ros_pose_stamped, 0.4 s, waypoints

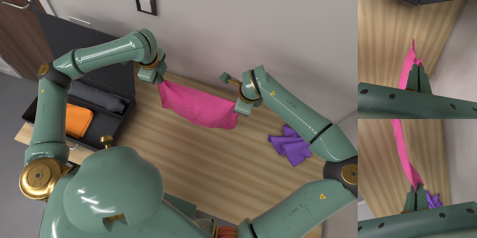R 514 -172 1109, 18 2 -98, 98 0 18, 2. L 513 127 1114, 18 -14 -97, 98 2 18, 2. Base. Camera 76 -100 1838, 39 13 -91, 36 -93 2
right_pose: {position: {x: 0.5144, y: -0.1723, z: 1.1090}, orientation: {x: 0.705, y: 0.703, z: 0.071, w: 0.055}}
right_gripper: {position: 0.0022}
left_pose: {position: {x: 0.5131, y: 0.1269, z: 1.1138}, orientation: {x: 0.700, y: 0.704, z: 0.014, w: 0.116}}
left_gripper: {position: 0.0022}
base: {forward: 0.0000, left: 0.0000, turn_left: 0.000}

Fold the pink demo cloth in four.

right_pose: {position: {x: 0.5124, y: -0.1728, z: 1.0973}, orientation: {x: 0.702, y: 0.704, z: 0.022, w: 0.107}}
right_gripper: {position: 0.0004}
left_pose: {position: {x: 0.5109, y: 0.1266, z: 1.1022}, orientation: {x: 0.702, y: 0.705, z: 0.019, w: 0.104}}
left_gripper: {position: 0.0009}
base: {forward: 0.0000, left: 0.0001, turn_left: 0.001}
